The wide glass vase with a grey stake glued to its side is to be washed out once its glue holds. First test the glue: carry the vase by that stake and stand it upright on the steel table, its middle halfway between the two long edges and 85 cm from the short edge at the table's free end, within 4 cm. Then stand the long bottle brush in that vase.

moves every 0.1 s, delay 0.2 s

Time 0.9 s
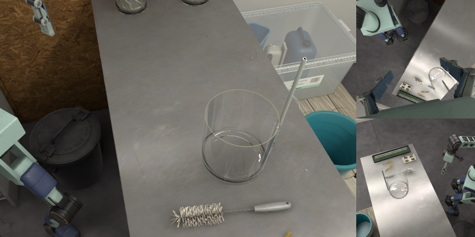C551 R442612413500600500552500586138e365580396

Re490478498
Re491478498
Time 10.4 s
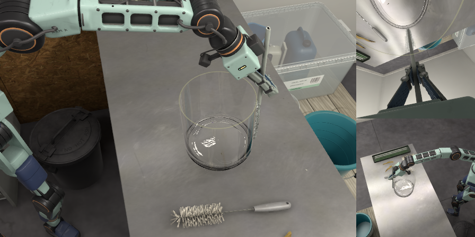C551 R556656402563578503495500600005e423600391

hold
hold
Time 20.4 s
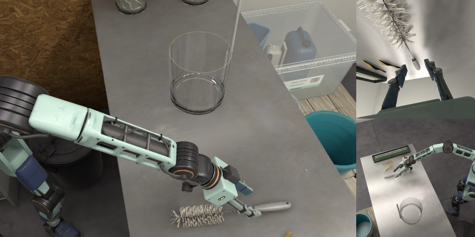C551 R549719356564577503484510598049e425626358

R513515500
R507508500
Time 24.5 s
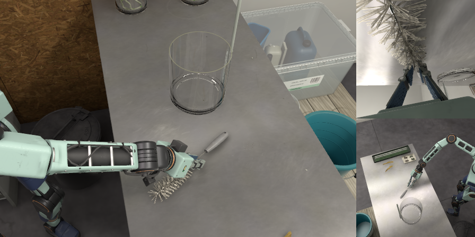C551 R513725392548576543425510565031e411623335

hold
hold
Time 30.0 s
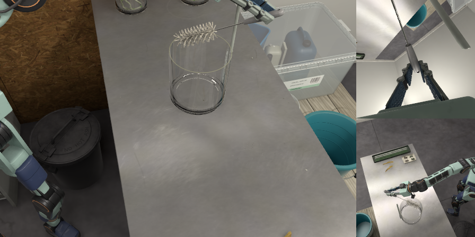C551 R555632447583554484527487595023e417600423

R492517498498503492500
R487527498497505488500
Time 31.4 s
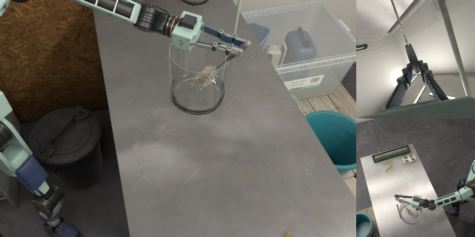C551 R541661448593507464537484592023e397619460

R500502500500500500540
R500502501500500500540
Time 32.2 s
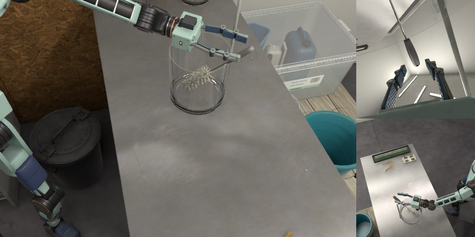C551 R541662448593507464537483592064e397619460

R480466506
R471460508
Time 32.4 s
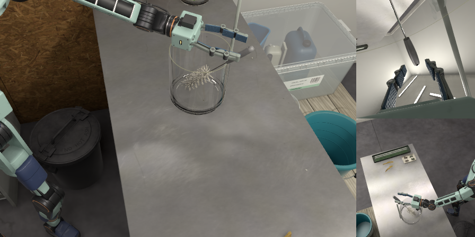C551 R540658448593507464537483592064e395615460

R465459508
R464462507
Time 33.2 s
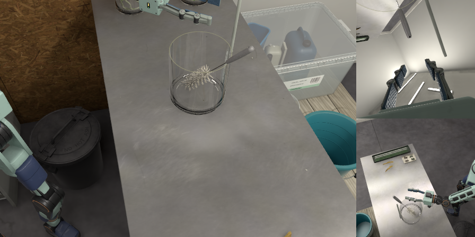C551 R518634453593508464536483592064e375593461

hold
hold
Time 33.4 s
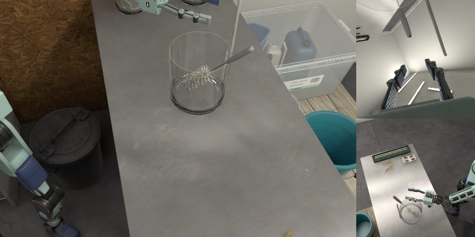C551 R518634453593508464537483592064e375593461

hold
hold
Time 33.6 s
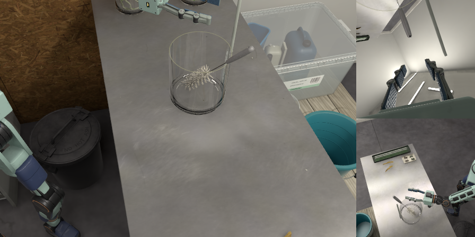C551 R518634453593508464537483592064e375593461

hold
hold
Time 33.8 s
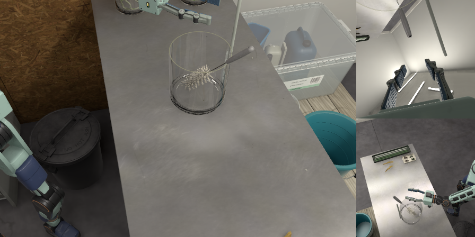C551 R518634453593508464537483592064e375593461

hold
hold
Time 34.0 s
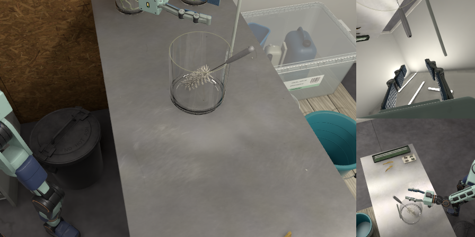C551 R518634453593508464537483592064e375593461

hold
hold
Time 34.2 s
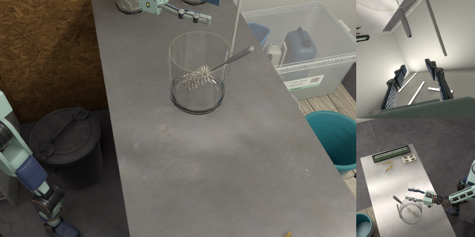C551 R518634453593508464537483592064e375593461

done
